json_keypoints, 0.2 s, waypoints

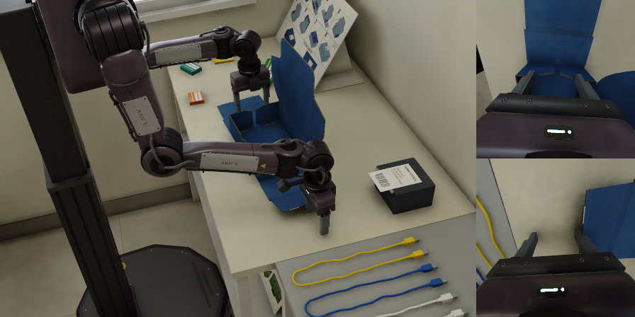R 456 -326 16, 1 0 -100, 1 100 0, 75. L 458 132 87, 0 0 -100, 100 0 0, 82. Base. Camera -5 -1249 1099, 21 74 -64, 94 -34 -8
{"right": {"points": [455.0, -325.2, 136.0, 455.5, -373.2, 16.1, 456.3, -278.1, 15.8]}, "left": {"points": [457.2, 132.3, 207.3, 508.4, 131.7, 87.5, 406.7, 132.0, 87.2]}, "base": [0.0, 0.0, 0.000]}

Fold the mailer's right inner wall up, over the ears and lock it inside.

{"right": {"points": [446.9, -308.1, 151.9, 455.7, -356.2, 32.3, 456.4, -260.3, 32.3]}, "left": {"points": [456.5, 132.5, 191.2, 506.2, 131.9, 70.3, 402.9, 132.2, 72.0]}, "base": [0.0, -0.2, -0.001]}
